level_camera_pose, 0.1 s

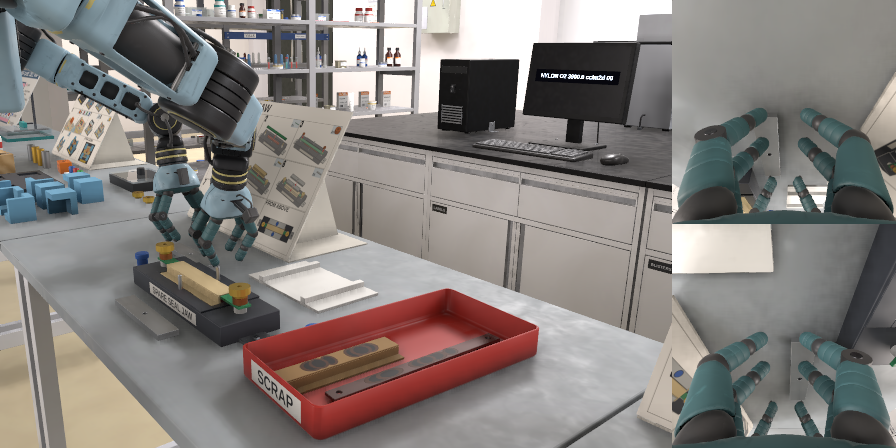R -202 353 1088, -16 97 20, -79 0 -62, 32, tips 19 -24 131, 19 24 131, -19 24 131, -19 -24 131. L -297 352 1205, 15 97 -20, 79 0 61, 34, tips 19 25 131, 19 -25 131, -19 -25 131, -19 24 131. Base. Camera 1232, 0 27 96, 100 0 0
R450588522484597520421500438032t500500500i500500500m500500500r500500500 L426588551515597480579500561034t500500500i500500500m500500500r500500500 B500500500

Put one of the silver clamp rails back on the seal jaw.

R449590522484597520422500438032r500501500 L426590551516597480578500562034
